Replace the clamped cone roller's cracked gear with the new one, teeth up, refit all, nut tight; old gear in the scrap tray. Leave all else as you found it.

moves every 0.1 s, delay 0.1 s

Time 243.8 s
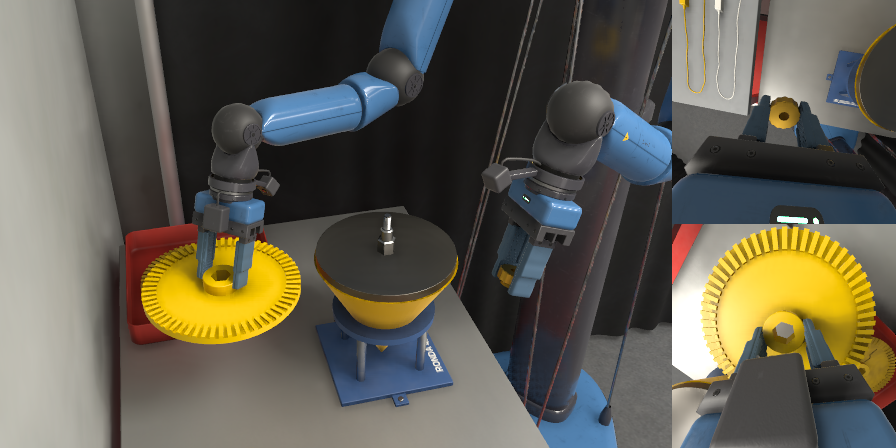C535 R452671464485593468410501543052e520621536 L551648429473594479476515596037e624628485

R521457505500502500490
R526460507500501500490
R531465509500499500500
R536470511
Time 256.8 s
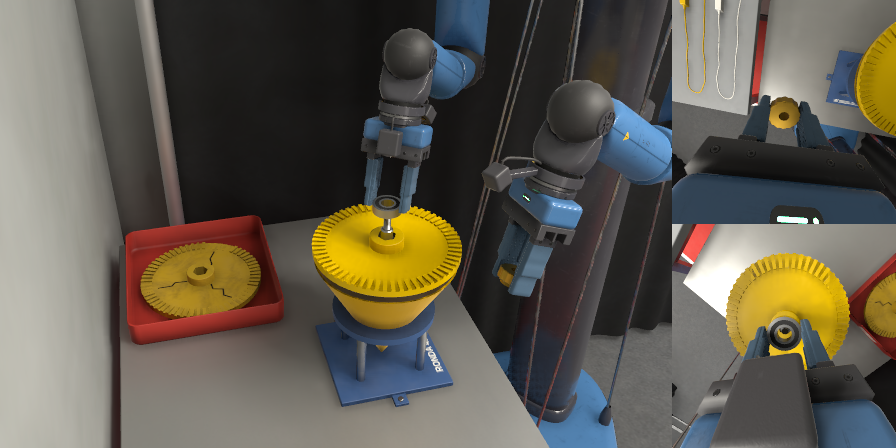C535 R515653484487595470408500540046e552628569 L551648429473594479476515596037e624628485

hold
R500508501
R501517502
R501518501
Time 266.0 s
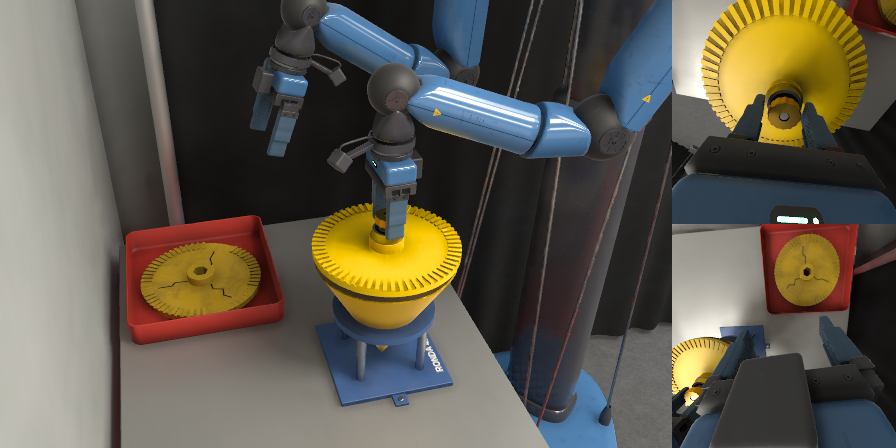C535 R465647527470595488464500593094e548629560 L516663485500600500469500595051e594621489

L500499500500454500500
L500500500500448500500
L500500500500447500500
L501500500500447500500
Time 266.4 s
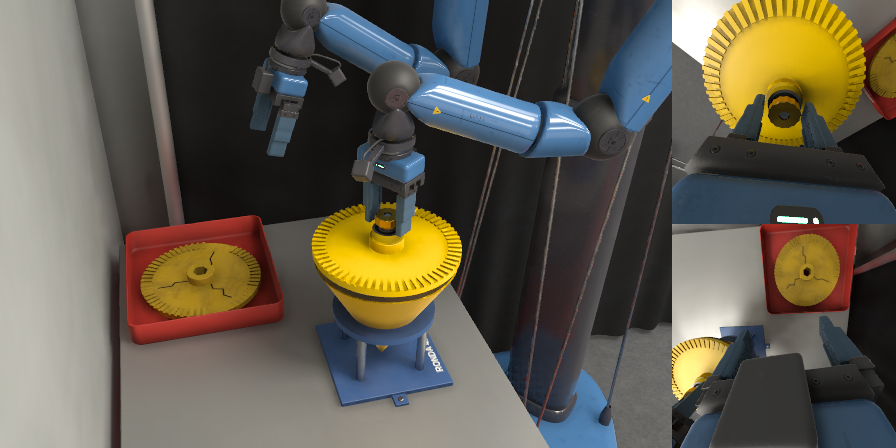C535 R465647527470595488464500593094e548629560 L516662485500600500419500559051e594621489

L501500500500447500500
L500500500500447500500
L500500500500447500500
L500499500500448500500
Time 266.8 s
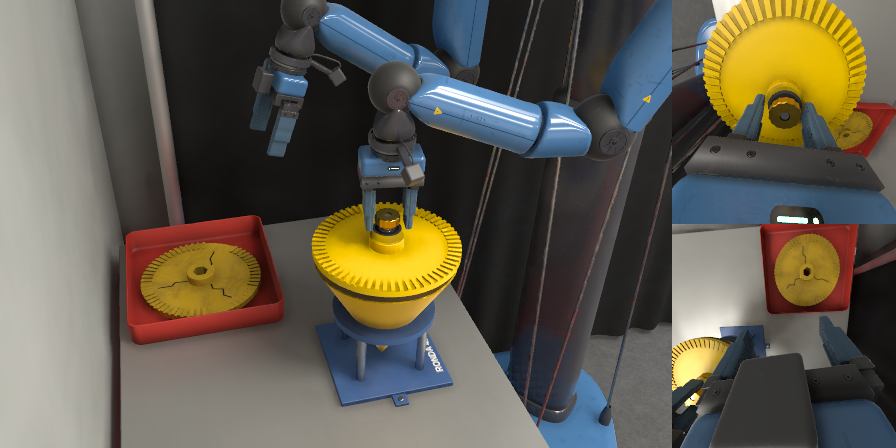C535 R465647527470595488464500593094e548629560 L516662485500600500402500481051e594621489

L500499500500448500500
L500500500500447500500
L500500500500447500500
L501500500500447500500
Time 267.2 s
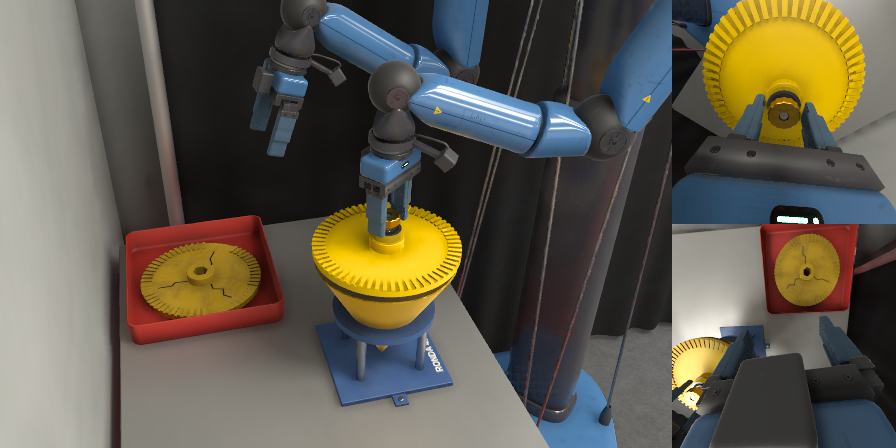C535 R465647527470595488464500593094e548629560 L516662485500600500446500416051e594621489

L501500500500447500500
L500500500500448500500
L500500500500448500500
L500500500500447500500
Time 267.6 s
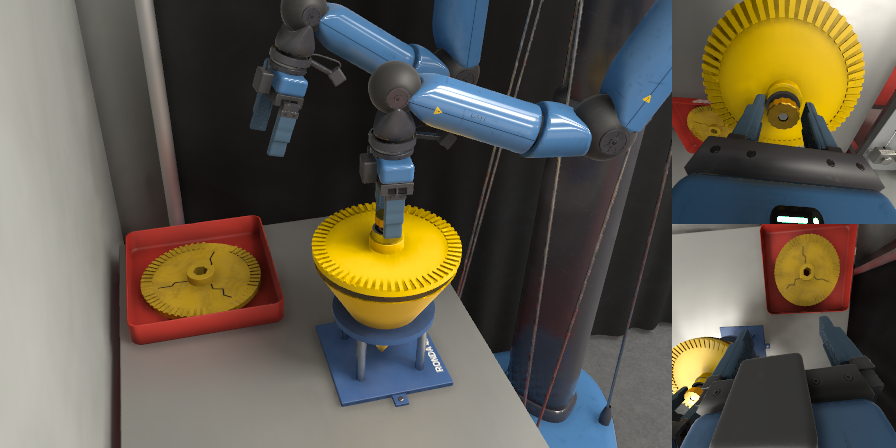C535 R465647527470595488464500593094e548629560 L516662485500600499524500403051e594621489

L500500500500447500500
L500499500500447500500
L500499500500447500500
L500500500500447501500
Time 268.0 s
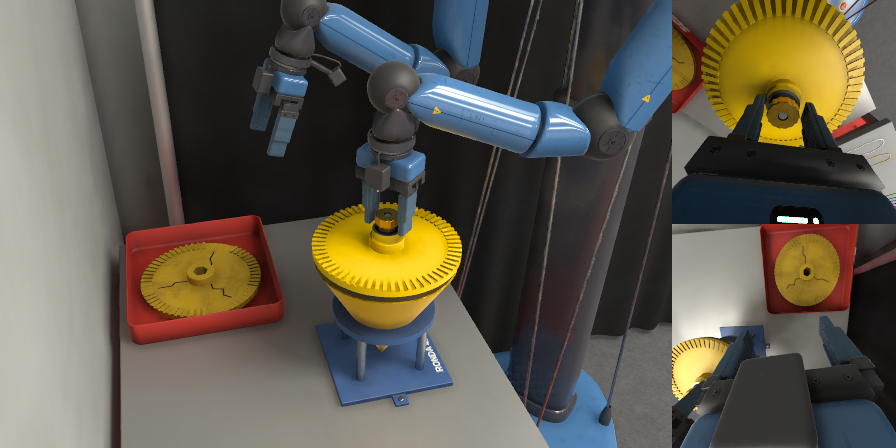C535 R465647527470595488464500593094e548629560 L516662485500600499587499450051e594621489

L500500500500447501500
L501500500500447500500
L500500500500451500500
L500500500500470500500
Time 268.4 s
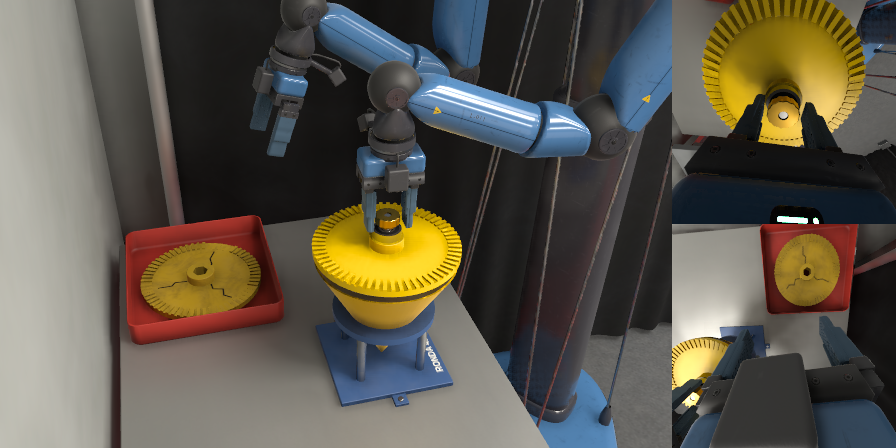C535 R465647527470595488464500593094e548629560 L516662485500600500596500529051e594621489

L500499501500490500500
hold
L500500500500500500476
hold
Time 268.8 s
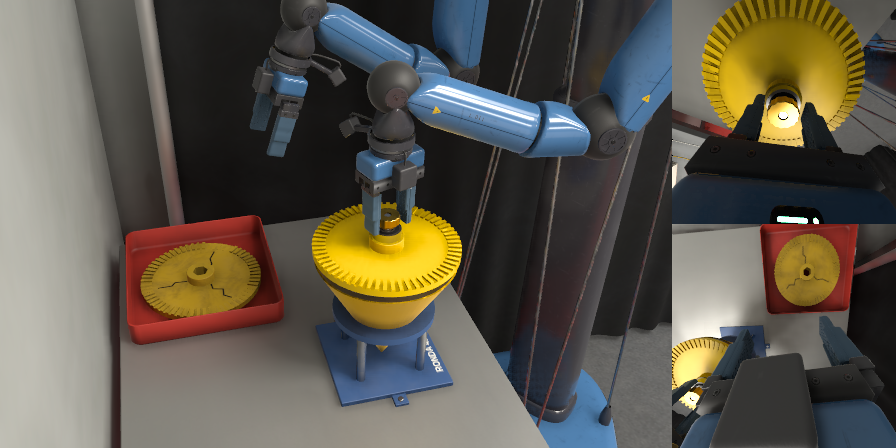C535 R465647527470595488464500593094e548629560 L516662485500600500584500554051e594621489

hold
hold
hold
hold
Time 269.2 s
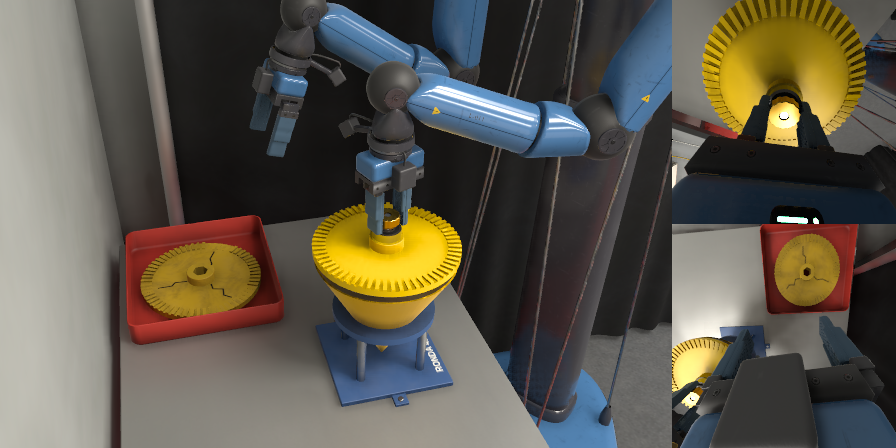C535 R465647527470595488464500593094e548629560 L516662485500600500584500554038e593621489

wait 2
L501499501500524500500
L501499501500547500500
L501499501500554500500
L501499501500555500500
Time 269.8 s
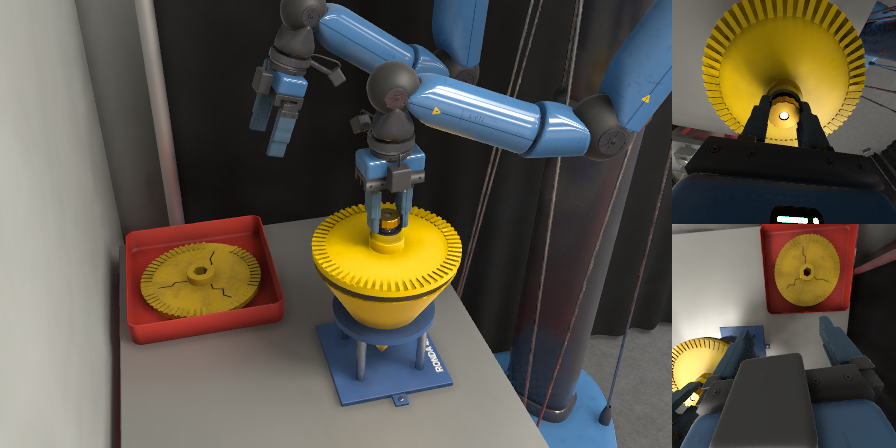C535 R465647527470595488464500593094e548629560 L516662485500600499598500522038e594621489

L501499501500555500500
L501499501500555500500
L501499501500555499500
L502499500500554499500
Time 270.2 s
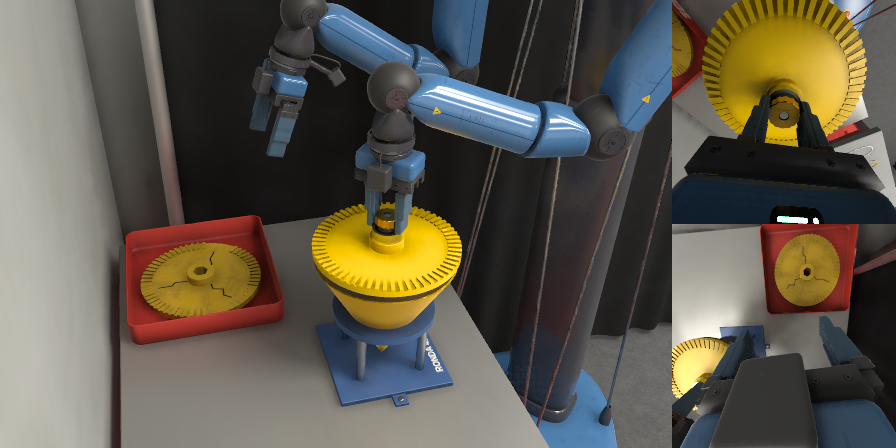C535 R465647527470595488464500593094e548629560 L515662485500600500581500442038e594621489

L502499500500554500500
L502499500500555499500
L502499500500555499500
L502499500500555500500
